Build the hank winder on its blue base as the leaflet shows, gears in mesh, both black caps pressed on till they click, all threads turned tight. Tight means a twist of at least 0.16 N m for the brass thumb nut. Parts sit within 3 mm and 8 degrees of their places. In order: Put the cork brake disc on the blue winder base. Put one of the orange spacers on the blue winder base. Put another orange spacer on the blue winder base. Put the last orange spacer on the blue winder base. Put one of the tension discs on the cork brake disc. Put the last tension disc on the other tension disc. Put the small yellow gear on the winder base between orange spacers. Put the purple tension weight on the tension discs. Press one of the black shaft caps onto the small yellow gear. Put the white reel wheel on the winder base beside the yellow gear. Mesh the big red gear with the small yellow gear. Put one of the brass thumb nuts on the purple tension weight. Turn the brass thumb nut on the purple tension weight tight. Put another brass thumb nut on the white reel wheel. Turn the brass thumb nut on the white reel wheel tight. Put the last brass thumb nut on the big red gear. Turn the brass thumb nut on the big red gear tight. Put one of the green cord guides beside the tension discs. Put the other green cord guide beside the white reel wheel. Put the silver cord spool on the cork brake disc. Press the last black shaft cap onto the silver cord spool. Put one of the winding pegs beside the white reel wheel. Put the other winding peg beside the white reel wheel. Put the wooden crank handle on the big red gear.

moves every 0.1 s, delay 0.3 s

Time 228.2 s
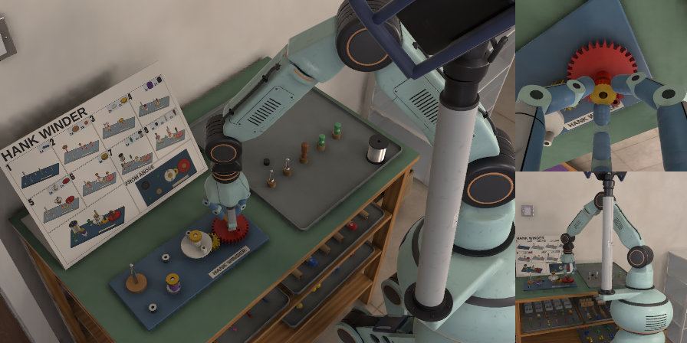C550 R481778451500600500596500471021t500484647i517510646m484510646e542652453

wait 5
R500500500500524500500
R500500500500549500500
R500500500500558500500i486493493m512491493
R500500500501558500500
R500500500501559500500
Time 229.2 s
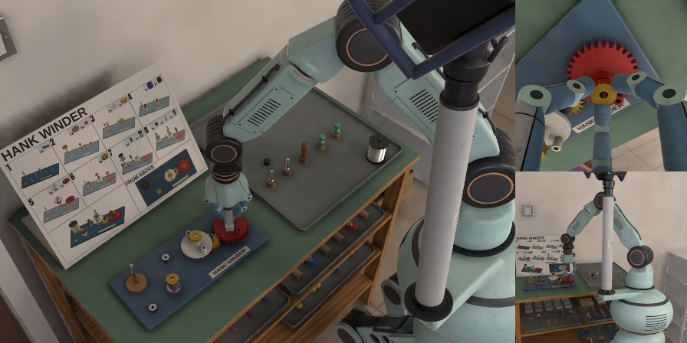C550 R481778451500600500586500448021t500484646i518509646m485511646e541652453

R500500499500559500500
R500500499500559500500
R500500499500559500500
R500500499500559500500
R499500499500559500500i485495494m511492494
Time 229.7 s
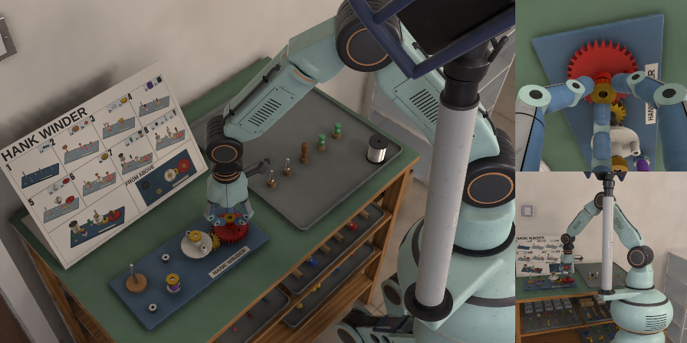C550 R481778451500600500494500400021t500483647i518509646m485510646e541652453

R499500499500560500500
R499500499500559501500
R498500499500559501500
R498500499500560500500
R498500500501559500500i488493494
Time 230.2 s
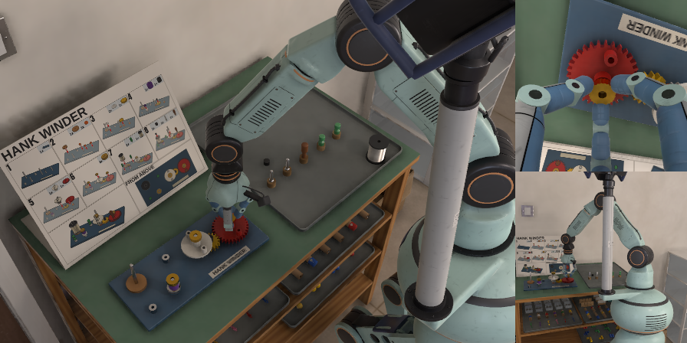C550 R481778451501600500413501451021t500483647i517510646m484509646e541652453

R498500500501558501500
R498500500500559501500
R498500500500560501500
R498501501501560500500
R499500501501559500500
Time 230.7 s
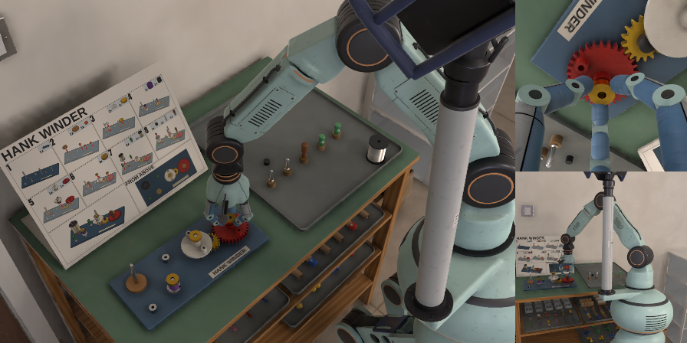C550 R482778451500600500416500554021t500483647i516509646m483508646e541652453

R499500501500559501500
R499501501500560501500
R499500501501560500500
R500500501501559500500
R500501501501559500500
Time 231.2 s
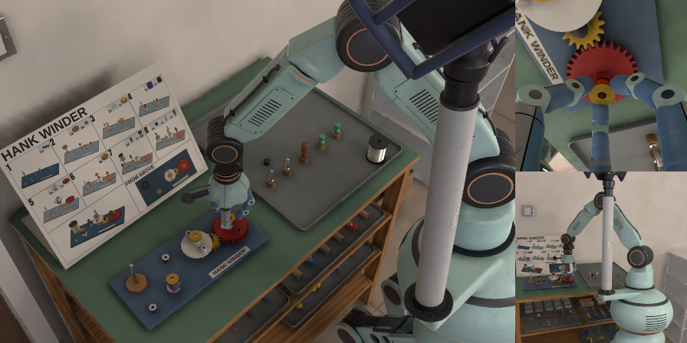C550 R481778450500600500521500598021t500483647i516509646m483508646e541652453

R500500501500556500500
R500500501500535500500
hold
Rm513494493
hold
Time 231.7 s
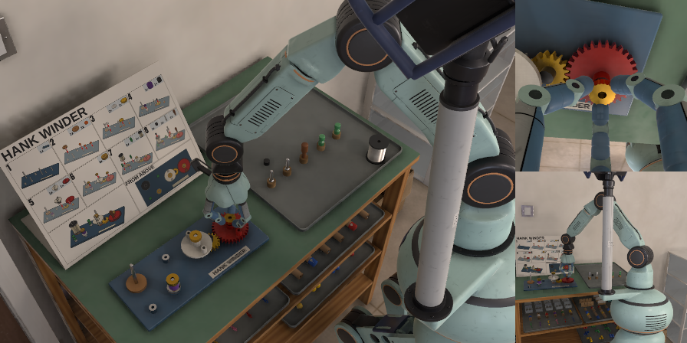C550 R481778451500600500595500531021t500483647i516510646m483509646e541652453

Rt500509496i491494496m510495495
R501501500500498500500t500503499i497498499m503498499
R501501500500493500500t500499500i501501500m499500500
R501500500500473499500t500497500i503502500m497501500
R500500500500451499500t500495500i504502500m496503500
R500500500500442500500t500494499i505502500m496504500
R500500500500441500500i502501500m498502500
